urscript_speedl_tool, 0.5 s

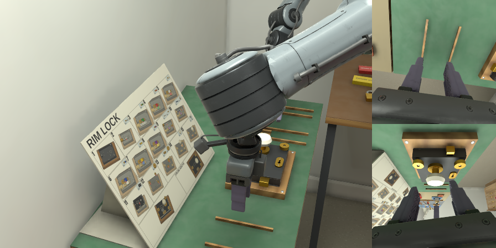R 212 695 1191, -23 72 -66, 97 14 -19, 57. L 107 696 837, 0 100 0, 31 0 95, 40. Base. Camera 826, -1 52 86, 100 2 0

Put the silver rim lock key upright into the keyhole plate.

speedl(in_tool([0.061, -0.025, -0.048, -0.29, 0.33, -2.05]), a=5) # right
rq_move(202) # right
speedl(in_tool([0.000, 0.000, 0.000, 0.00, 0.00, 0.00]), a=5) # left
rq_move(147) # left
set_base([0.000, 0.000, 0.000])
